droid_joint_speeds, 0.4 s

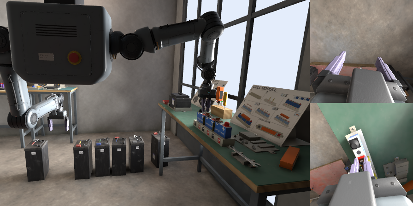R joints 10 109 -41 93 -60 17 92, 288 -671 942, -1 0 -100, -4 -100 0, 16. L joints 4 1 0 97 5 -100 -5, 454 259 751, 0 0 -100, 0 -100 0, 94. Torso joints 418. Base. Camera -770 -295 1175, 98 -7 -19, -6 -100 3

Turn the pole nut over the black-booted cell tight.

[-0.37, 0.23, 0.03, 0.13, 0.40, 0.15, -2.03, 0.83, 0.00, 0.00, 0.00, -0.01, 0.00, 0.01, 0.00, 0.00, 0.004, 0.000, 0.000, 0.000]
